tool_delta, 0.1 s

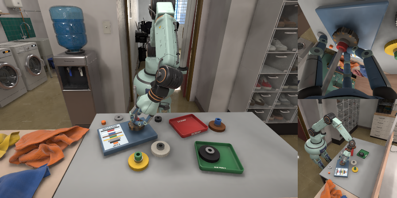R -56 394 548, -50 85 16, -21 7 -98, 37, tips 0 -65 154, 7 3 145, -7 3 145. Base. Camera 480, 0 46 89, 100 0 0

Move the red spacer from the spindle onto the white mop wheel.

R500500500500500500487t500515503i498500499m502500499 B500500500
